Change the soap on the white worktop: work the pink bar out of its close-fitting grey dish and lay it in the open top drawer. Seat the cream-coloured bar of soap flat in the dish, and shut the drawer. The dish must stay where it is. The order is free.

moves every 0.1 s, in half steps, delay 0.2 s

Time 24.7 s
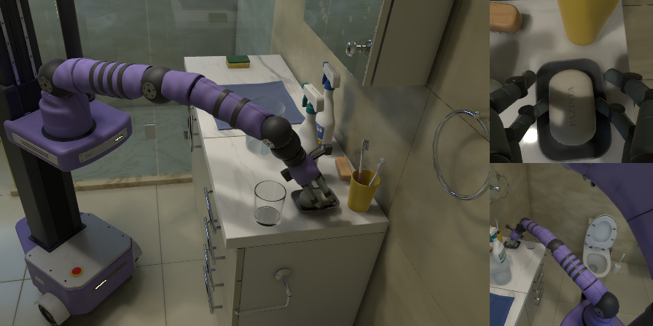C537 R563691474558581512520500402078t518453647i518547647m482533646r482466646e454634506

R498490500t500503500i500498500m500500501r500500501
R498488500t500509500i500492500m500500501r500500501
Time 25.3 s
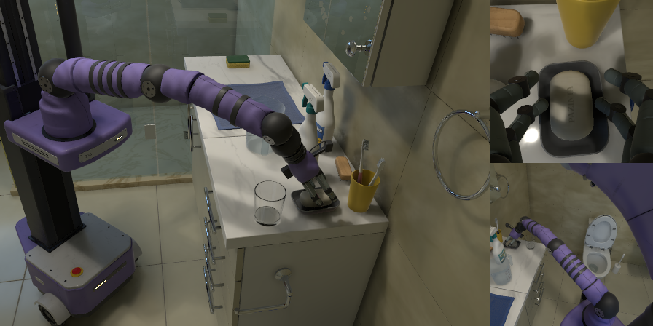C537 R563687474558581512520500402064t518460647i518540646m482531646r482469646e453633506

R494456500i500503500m500511501r500489501
R484440497i500501500
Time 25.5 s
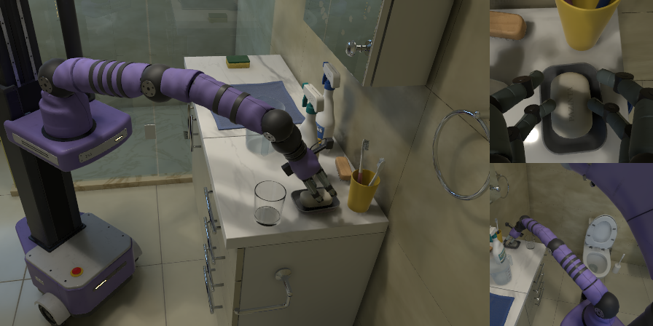C537 R563685474558581512520500402055t518464646i518535646m482529646r482471646e453632506

R472428494
R461424492
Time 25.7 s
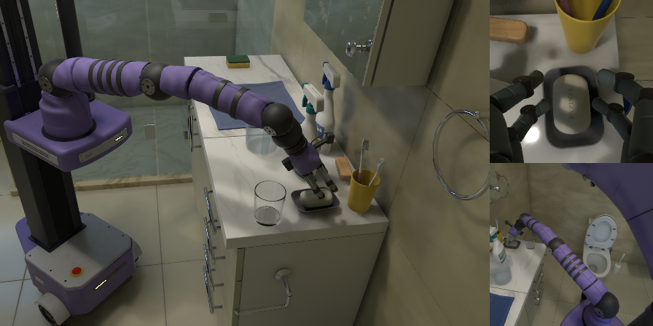C537 R562679474558581512520500402057t518463646i518536646m482534646r482466646e452627506

R459430493
R466448494
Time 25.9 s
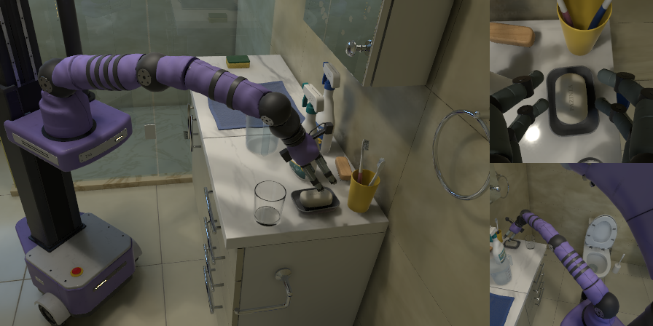C537 R558671473558581512520500402058t518463647i518537646m482536646r482464646e449618507

R476466496
R488482499
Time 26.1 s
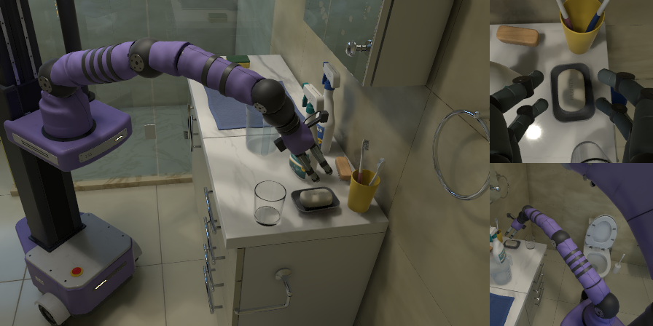C537 R554664473558581512520500402058t518463647i518537646m482537646r482464646e445612507

hold
hold
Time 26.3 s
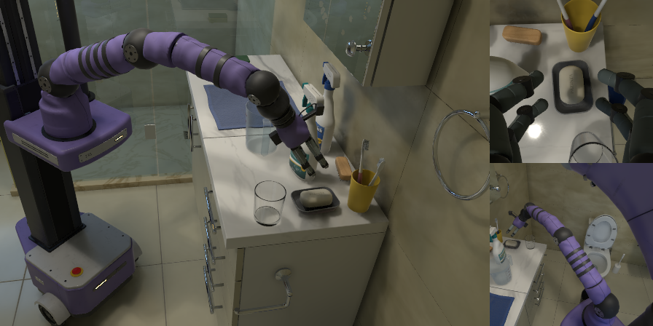C537 R552661472558581512520500402058t518463647i518537646m482537646r482464646e444609508

hold
hold
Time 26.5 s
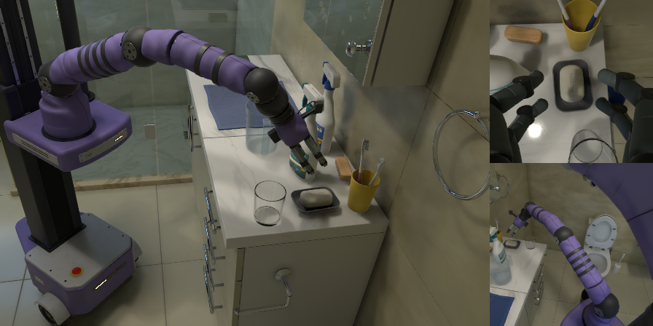C537 R552661472558581512520500402058t518463647i518537646m482537646r482463646e444609508

hold
hold
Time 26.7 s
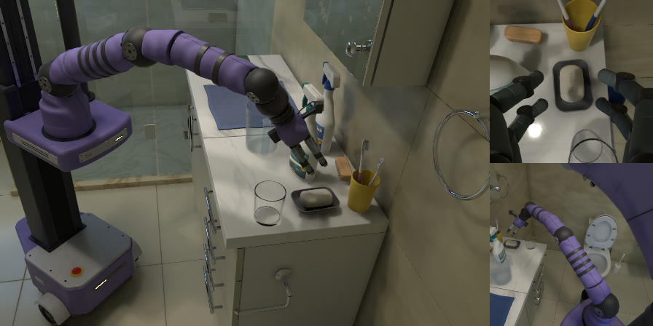C537 R552661472558581512520500402058t518463647i518537646m482537646r482463646e444610508

hold
hold
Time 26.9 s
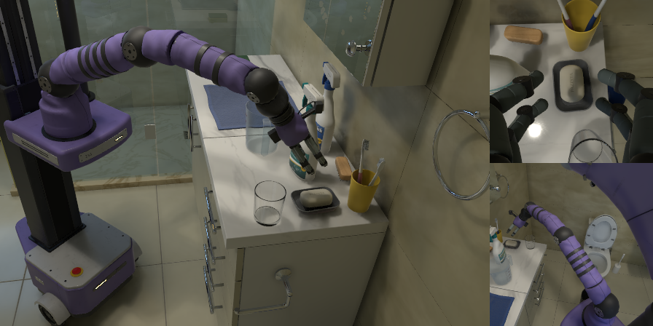C537 R552661472558581512520500402058t518463647i518537646m482537646r482463646e444610508

hold
hold
